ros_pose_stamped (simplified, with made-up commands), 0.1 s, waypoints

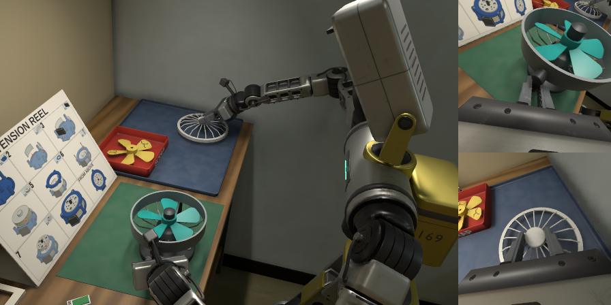R 547 -521 924, 77 -5 -63, -7 -100 0, 39. L 479 149 916, 41 -70 -58, -86 -51 0, 12. Base. Camera 259 761 1670, 12 -82 -56, -97 -22 12
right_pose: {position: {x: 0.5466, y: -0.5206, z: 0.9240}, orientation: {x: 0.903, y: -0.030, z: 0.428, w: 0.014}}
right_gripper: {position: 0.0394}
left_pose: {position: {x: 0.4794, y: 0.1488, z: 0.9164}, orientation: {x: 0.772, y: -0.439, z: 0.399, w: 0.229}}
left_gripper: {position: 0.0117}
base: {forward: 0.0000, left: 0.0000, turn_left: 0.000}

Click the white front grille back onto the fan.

right_pose: {position: {x: 0.5444, y: -0.5052, z: 1.0158}, orientation: {x: 0.904, y: -0.030, z: 0.426, w: 0.014}}
right_gripper: {position: 0.0294}
left_pose: {position: {x: 0.4794, y: 0.1484, z: 0.9141}, orientation: {x: 0.771, y: -0.440, z: 0.401, w: 0.228}}
left_gripper: {position: 0.0000}
base: {forward: 0.0003, left: 0.0000, turn_left: 0.000}
